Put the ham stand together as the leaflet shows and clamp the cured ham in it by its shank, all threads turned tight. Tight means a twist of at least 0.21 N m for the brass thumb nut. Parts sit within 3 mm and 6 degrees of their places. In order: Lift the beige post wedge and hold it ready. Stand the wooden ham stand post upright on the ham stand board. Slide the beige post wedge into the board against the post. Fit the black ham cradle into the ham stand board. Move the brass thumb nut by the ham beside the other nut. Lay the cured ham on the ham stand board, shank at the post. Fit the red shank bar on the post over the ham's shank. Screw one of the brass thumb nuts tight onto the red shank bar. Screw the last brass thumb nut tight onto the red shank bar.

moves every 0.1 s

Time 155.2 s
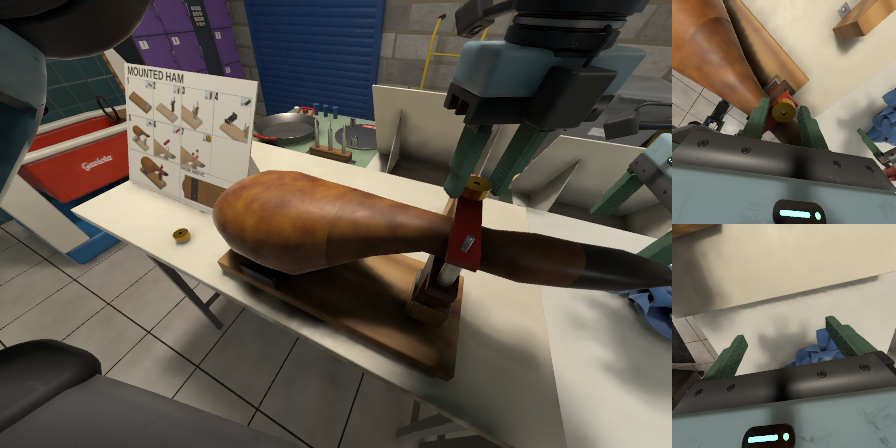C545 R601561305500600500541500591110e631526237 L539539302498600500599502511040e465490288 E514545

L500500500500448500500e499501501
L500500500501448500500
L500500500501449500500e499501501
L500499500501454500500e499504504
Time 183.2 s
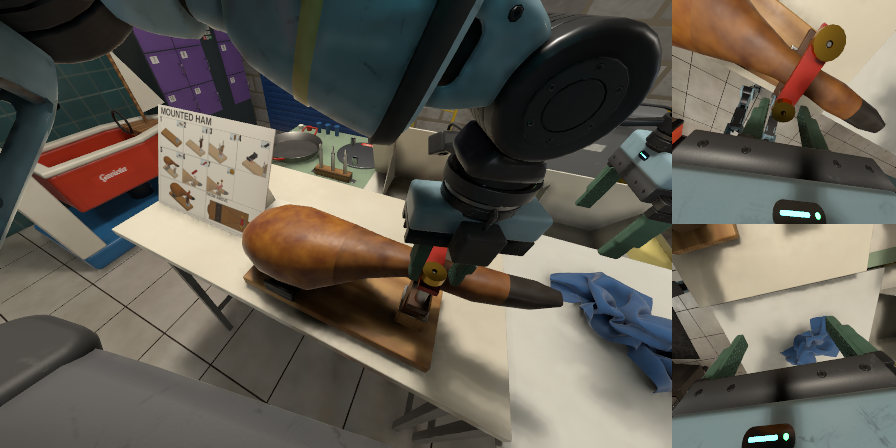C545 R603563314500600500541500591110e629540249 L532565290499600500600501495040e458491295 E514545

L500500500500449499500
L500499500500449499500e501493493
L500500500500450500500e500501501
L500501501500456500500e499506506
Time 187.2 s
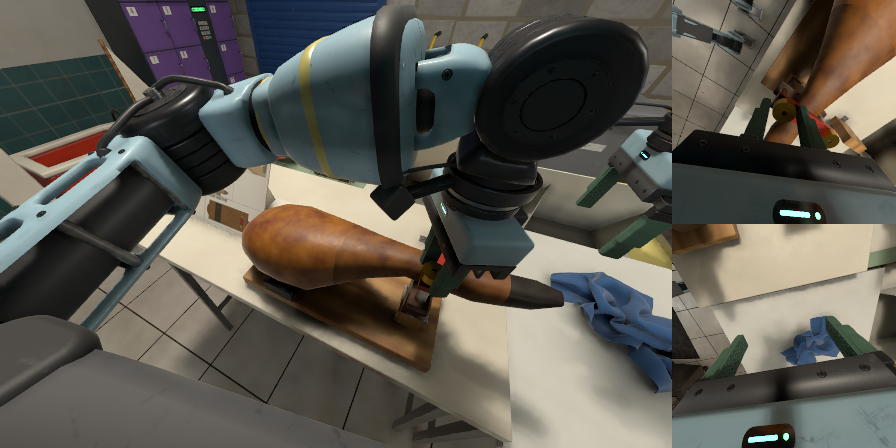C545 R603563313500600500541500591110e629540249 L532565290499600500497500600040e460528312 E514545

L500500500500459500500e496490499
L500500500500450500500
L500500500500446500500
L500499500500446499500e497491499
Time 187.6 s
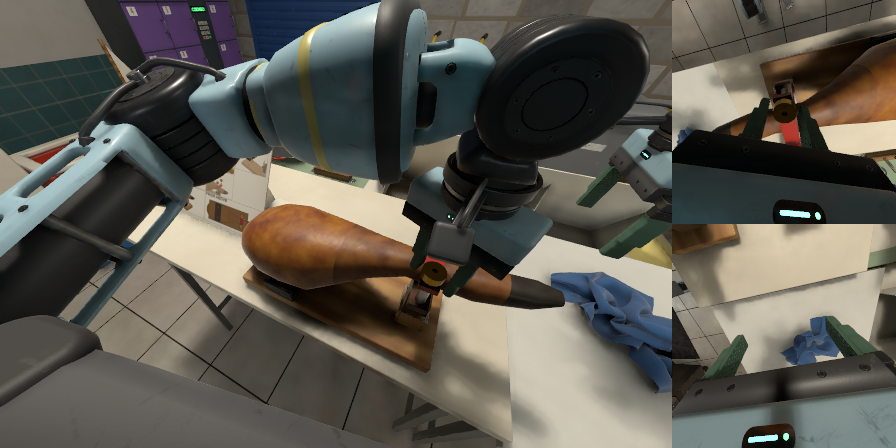C545 R603563313500600500541500591110e629540249 L532565290499600500438500579040e460524311 E514545

L500500500500446500500
L500500500500446500500e497487497
L500500500501446500500
L500499500501447500500
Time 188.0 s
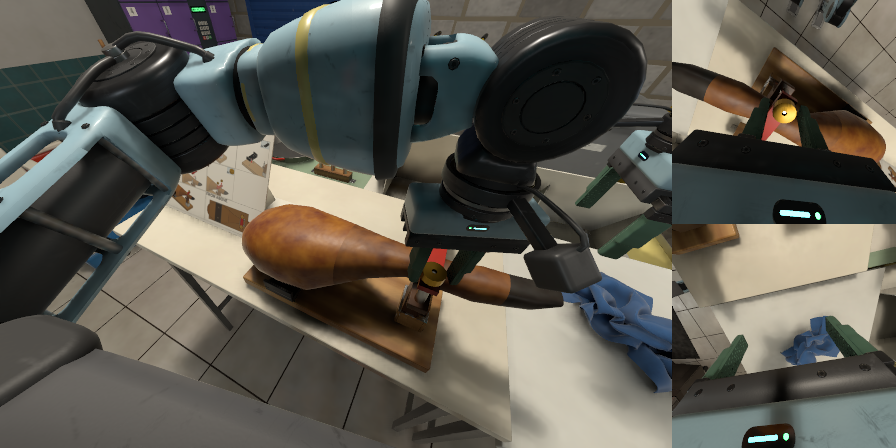C545 R603563314500600500541500591110e629540249 L532565290499600501400499499040e458519310 E514545

L500500500500447500500e498487496
L500500500500446500500
L500500500500446500500
L500500500500446500500e497486495
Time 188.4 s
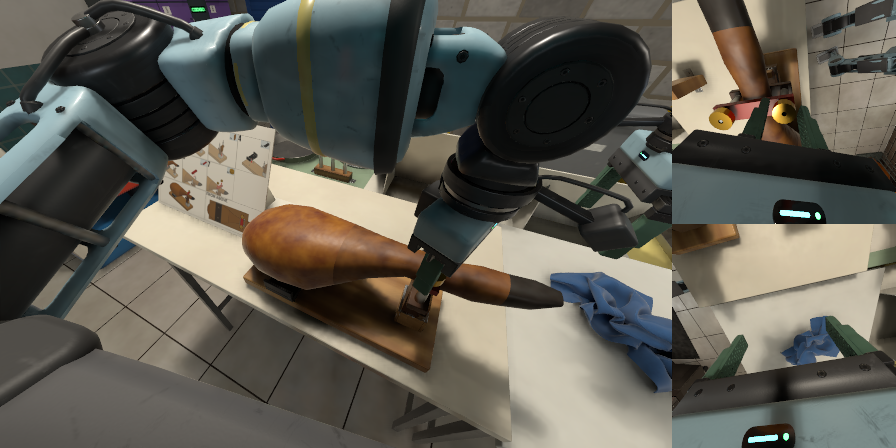C545 R603563314500600500541500591110e629540249 L532565290499600500432499427040e458514309 E514545

L500500500500446500500
L500499500500446500500
L500500500500446500500e498484493
L500500500501446500500
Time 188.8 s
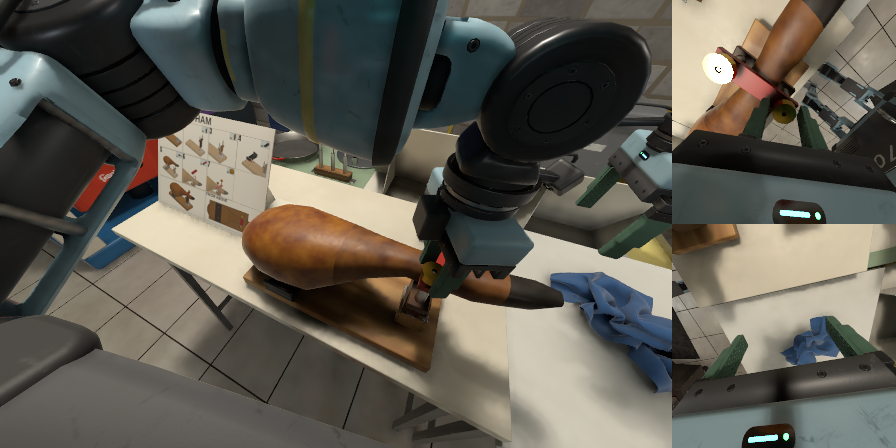C545 R603563314500600500541500591110e629540249 L532565291499600500508500400040e457508306 E514545

L500499499501447500500
L500500499500446499500e499484491
L500500500500446499500
L500500500500446500500
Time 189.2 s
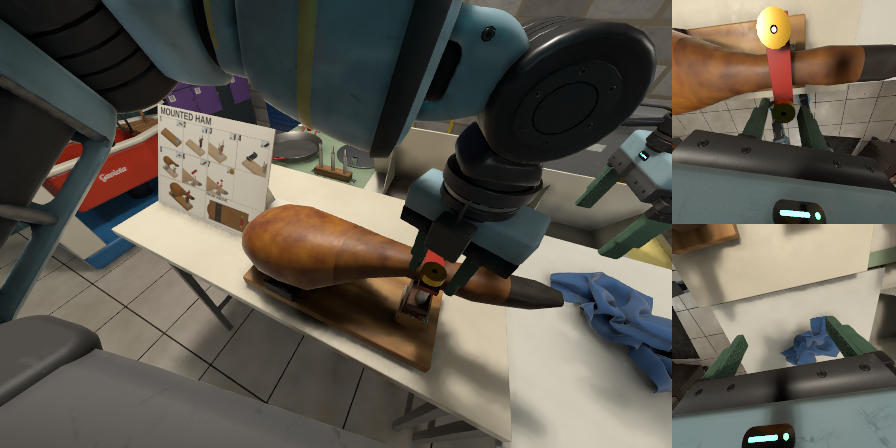C545 R603563314500600500541500591110e629540249 L532565290499600500578501437040e457501302 E514545

L500500500500446500500e501483488
L500500500500446500500
L500499500500447499500e501482486
L500499500500447499500
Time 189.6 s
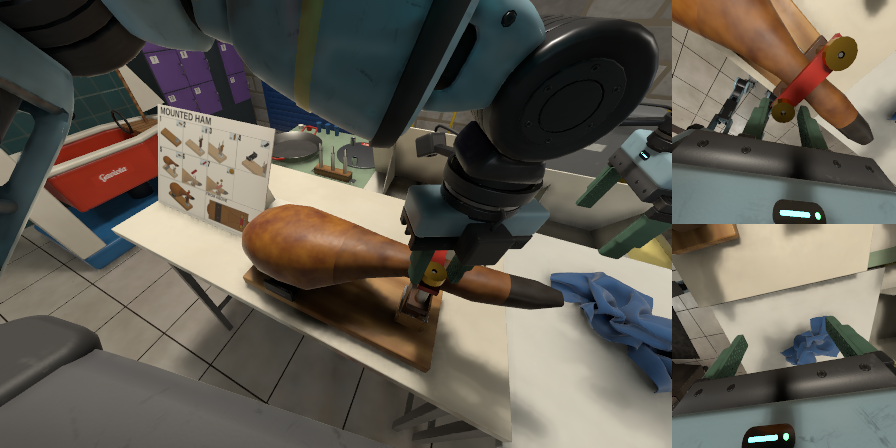C545 R603563313500600500541500591110e629540249 L532565290499600500600501503040e457493297 E514545

L500500500500446500500e503482484
L500500500500448500500
L500499500501455500500e501494494
L500500499500467500492e498507507
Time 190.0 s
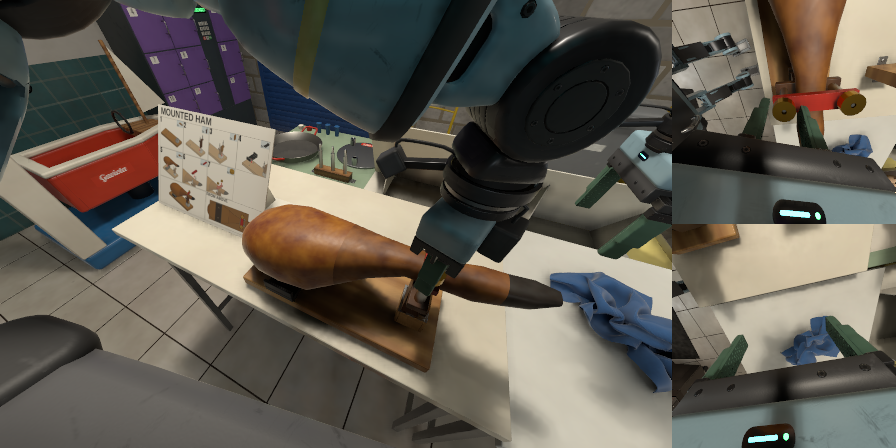C545 R603563314500600500541500591110e629540249 L532565291499600500570501571040e458488292 E514545

L500501500500494500500
L500501501500521500492e496521519
L500500500500540500500
L500500501499550500492
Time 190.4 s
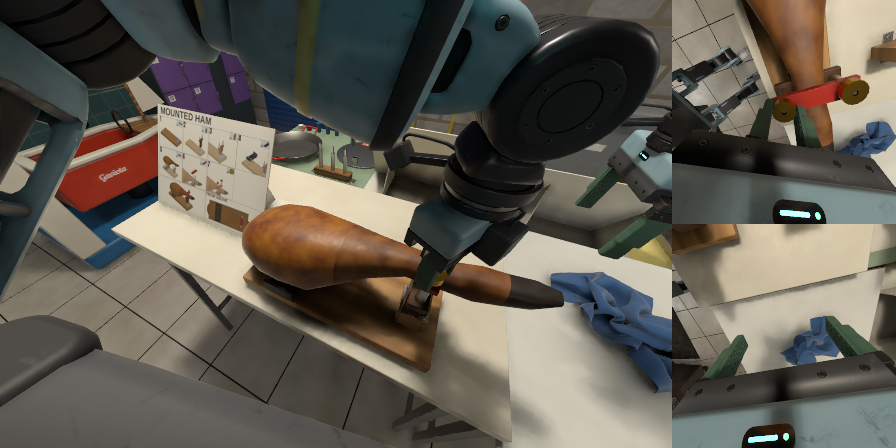C545 R603563313500600500541500591110e629540248 L532565290499600500583501556029e457496298 E514545

L500500500500554500500
L500500500500554500492e500517511
L500500500499554500500
L500500501500554500500e501516509
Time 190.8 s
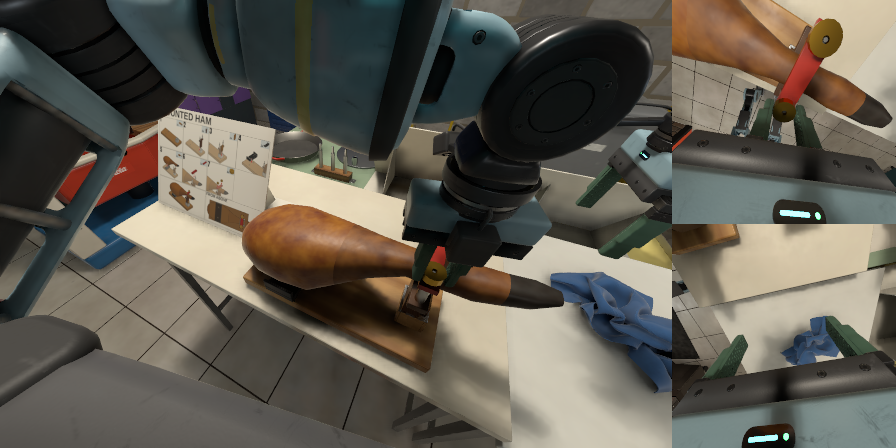C545 R603563314500600500541500591110e629540249 L532565290499600500595501468029e456504304 E514545

L500500500500554501500
L501501500500554501500e502515507
L501501500500554501500
L500501500500554501500e502512505
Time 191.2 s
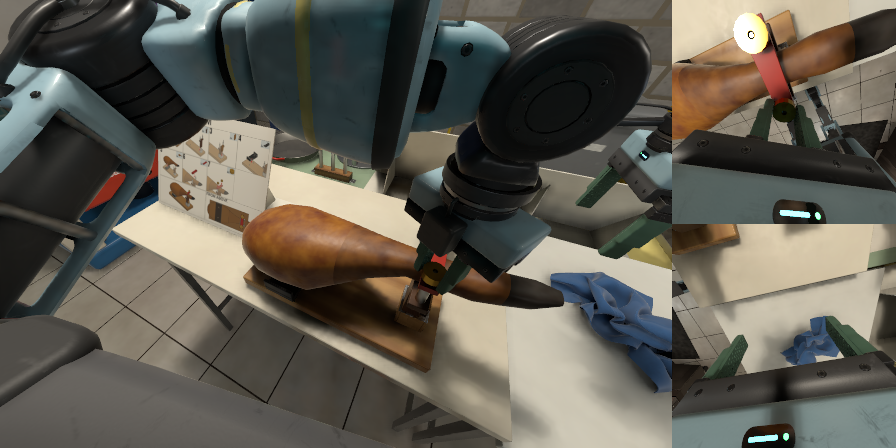C545 R603563314500600500541500591110e629540249 L532565290499600500541501409029e457511307 E514545

L500501500500553501500e500507503
L501501500500552501500e501506502
L501501500500552501500
L501501500500554500500e503512504
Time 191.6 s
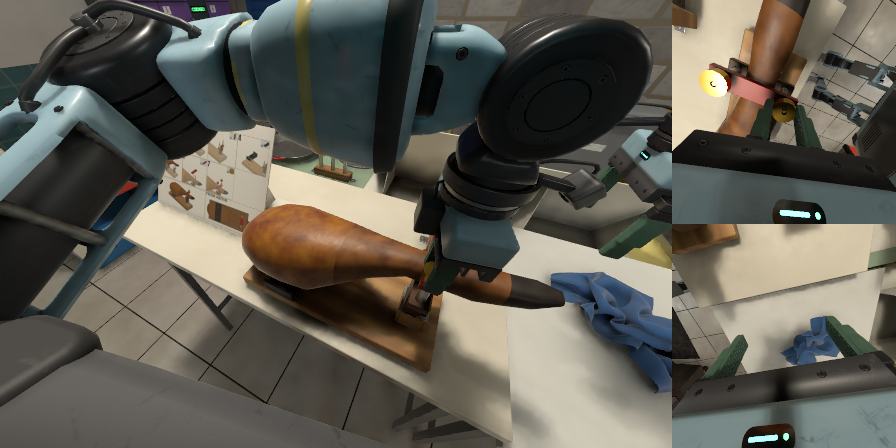C545 R603563313500600500541500591110e629540249 L532565290499600500464500407029e458514309 E514545

L501501500500554500500
L500501500500554500500
L500501500500554500500e501510503
L500501500500554500500
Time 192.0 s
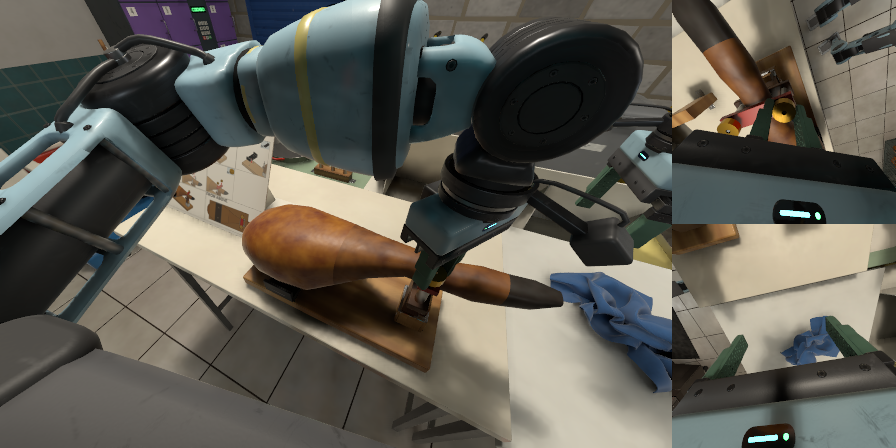C545 R603563314500600500541500591110e629540249 L532565291499600500412500453029e458520310 E514545

L500501500500554500500
L500501499500555501500
L500501499500554501500e504508501
L500501499500554501500
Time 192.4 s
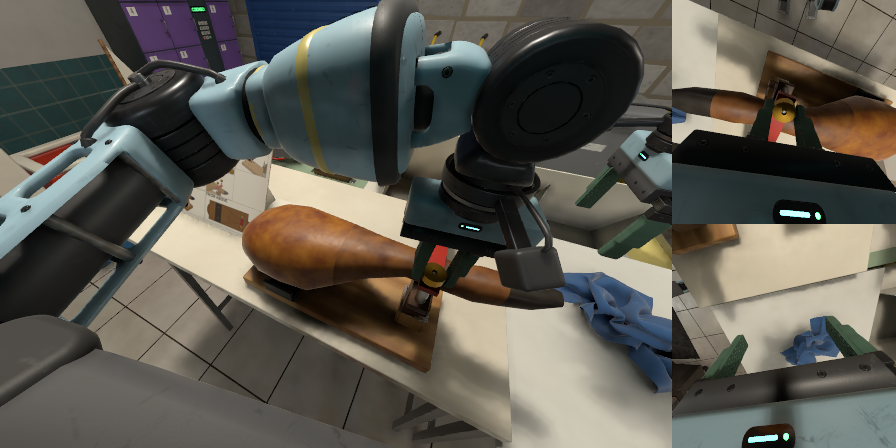C545 R603563314500600500541500591110e629540248 L532565290500600500409500542029e459524311 E514545

L500501500500554501500
L500501500499554501500e501506501
L499501500499554501500e500500500
L499501500500553500500
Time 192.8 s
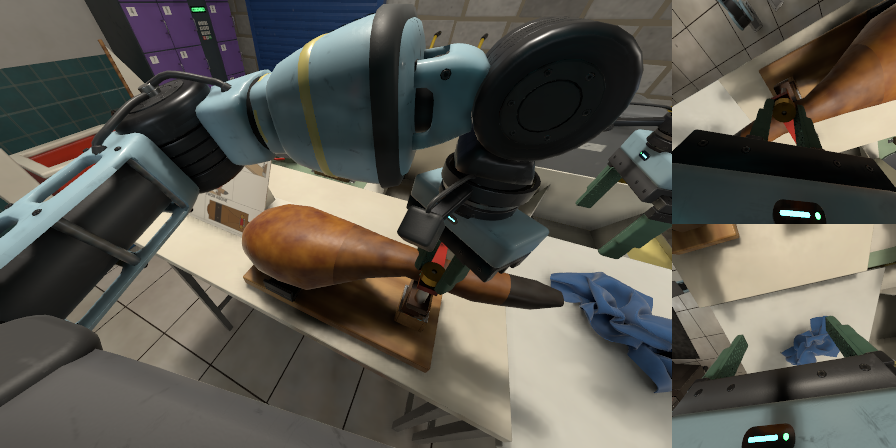C545 R603563314500600500541500591110e629540249 L532565291499600500459500591029e460527312 E514545

L499501500500546500500
L500501500500536500500
L500501500500521500500
L500501500500508500500
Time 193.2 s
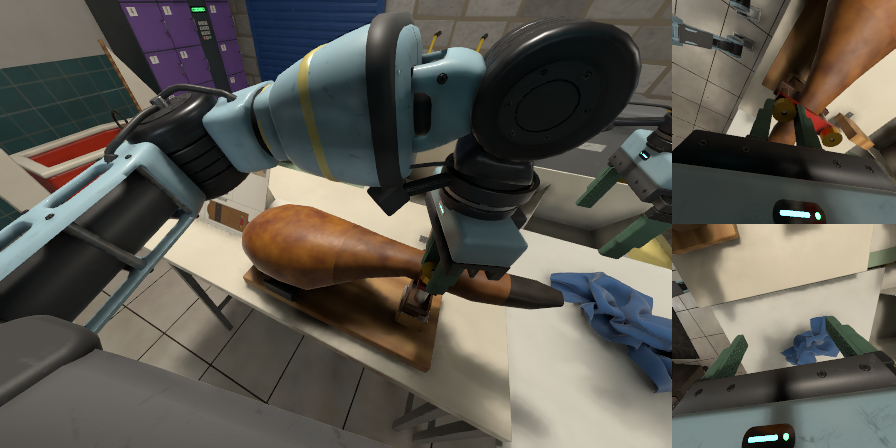C545 R603563314500600500541500591110e629540249 L532565290500600500511500599029e461530312 E514545

hold
hold
L500501500500486500511e500494499
L500501500500471500500e496484498
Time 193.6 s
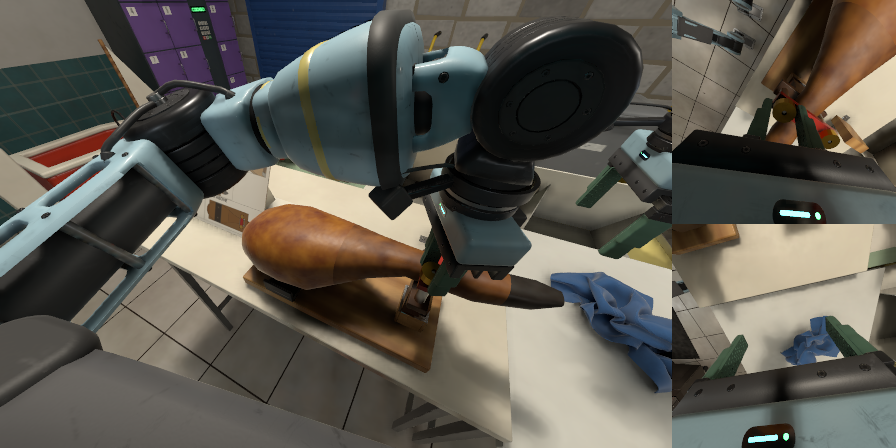C545 R603563313500600500541500591110e629540248 L532565290499600500499500600039e460529312 E514545

L500501500500458500500e494478497
L500499500500450500500
L500499500500446500500e498487497
L500500500500446500500
